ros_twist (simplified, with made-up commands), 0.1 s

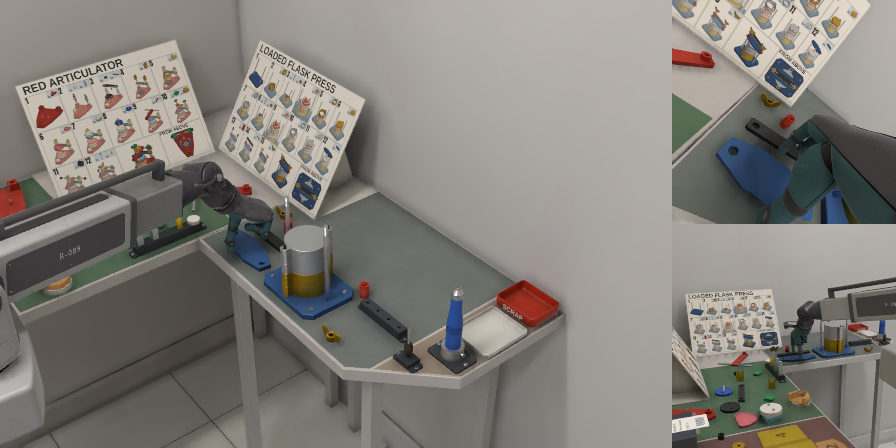R 693 248 866, -1 0 -100, 100 -5 -1, 46, tips 13 -8 122, 21 74 123, 7 33 70, -8 29 64, -17 31 56. Base. Camera -47 -1183 2029, 46 68 -57, 83 -56 -1

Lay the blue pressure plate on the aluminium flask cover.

twist: {linear: {x: 0.002, y: -0.002, z: -0.039}, angular: {x: 0.00, y: 0.00, z: 0.00}}
gripper: {position: 0.046}
thumb: {thumb_x: 0.000, thumb_y: 0.000, thumb_z: 0.000}
index: {index_x: 0.000, index_y: 0.000, index_z: 0.000}
middle: {middle_x: 0.000, middle_y: 0.000, middle_z: 0.000}
ring: {ring_x: 0.000, ring_y: 0.000, ring_z: 0.000}
little: {little_x: 0.000, little_y: 0.000, little_z: 0.000}
cmd_vel: {linear: {x: 0.000, y: 0.000}, angular: {z: 0.00}}
